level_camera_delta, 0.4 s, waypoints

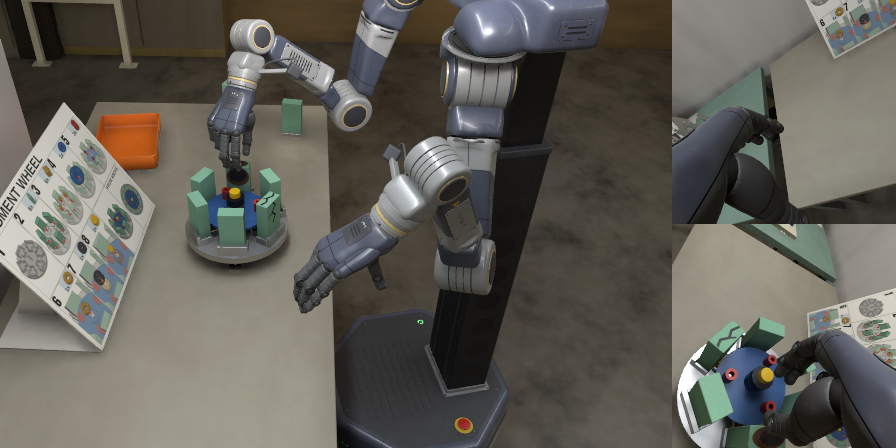R -165 793 1147, 1 100 1, -34 1 -94, 36, tips 15 21 124, 24 72 125, 7 72 125, -10 40 66, -21 39 60. L 34 713 703, 0 100 0, 98 0 22, 96, tips 15 12 123, 21 -106 124, 4 -106 125, -13 -107 122, -28 -104 102. Base. Camera 987, 2 64 77, 100 -4 0

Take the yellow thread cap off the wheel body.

R490515459499485501501t500500500i500500500m500500500r500500500l500500499 L500500500 B500500500
